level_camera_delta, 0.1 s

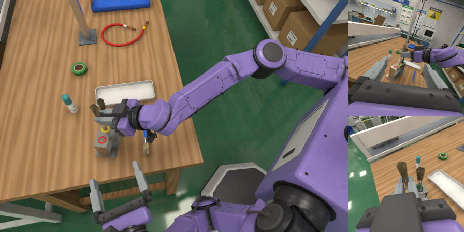R -195 583 316, -88 42 22, 25 0 97, 14. L -119 526 129, -38 7 92, 92 -12 38, 94. Camera 750, 3 87 49, 100 -3 0

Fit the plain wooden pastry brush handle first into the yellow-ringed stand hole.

R500507500500500500486 L500500500
